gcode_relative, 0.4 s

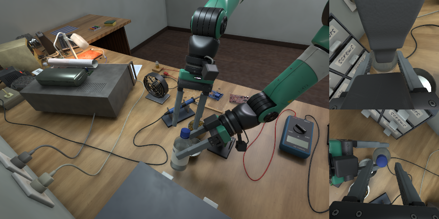R 310 196 171, 30 38 -88, 95 -17 25, 46. L 333 225 96, 90 7 -43, -8 -94 -34, 50. Base. Camera 361 481 523, 0 -70 -71, -99 11 -10

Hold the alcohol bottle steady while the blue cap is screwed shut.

T1 G91 G1 X-9.2 Y-43.2 Z24.3 A6.2 B-5.0 C-2.6 S48.7
T2 G91 G1 X11.8 Y11.9 Z-9.1 A-7.6 B4.6 C5.3 S44.2
